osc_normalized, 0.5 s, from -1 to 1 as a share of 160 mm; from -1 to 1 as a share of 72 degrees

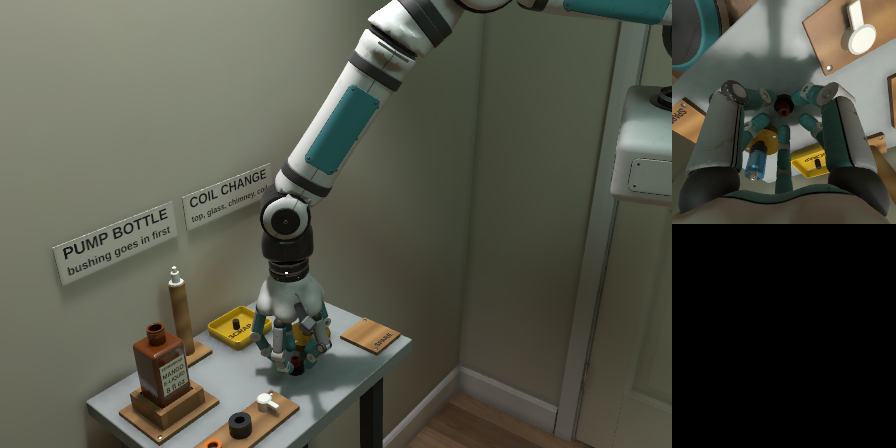R 582 308 32, 0 0 -100, 98 -20 0, 41, tips 0 -29 146, 27 -8 146, 17 23 146, -16 23 146, -26 -9 146. Camera 169 1004 641, 39 -82 -43, -91 -42 -3

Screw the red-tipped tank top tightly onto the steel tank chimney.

[0.000, -0.002, -0.093, 0.000, 0.000, 0.000, 0.65, 0.000, 0.028, 0.012, -0.014, 0.001, 0.018, -0.009, -0.013, 0.015, 0.010, -0.010, 0.018, 0.015, 0.004, 0.017]
